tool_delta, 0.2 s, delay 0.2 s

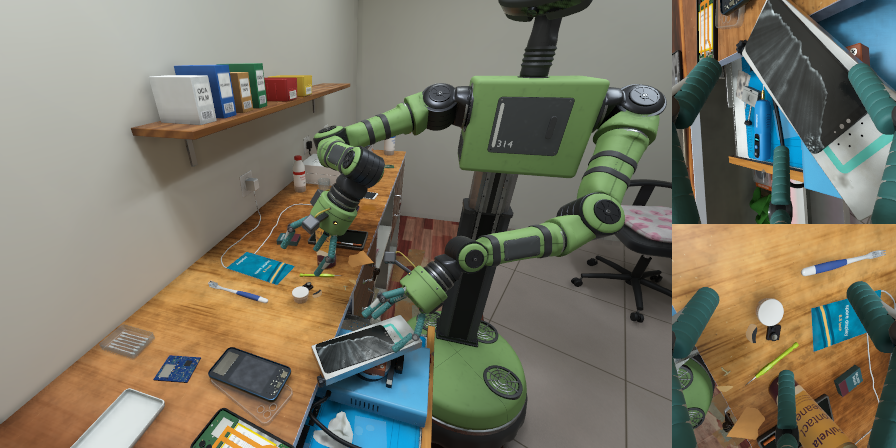R -71 378 549, -53 85 -4, -85 -53 -7, 92. L 77 481 445, -77 57 -28, -2 41 91, 92. Camera 1350, -1 48 88, 100 2 0

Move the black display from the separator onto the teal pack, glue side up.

R500500500 L487509510500500500486
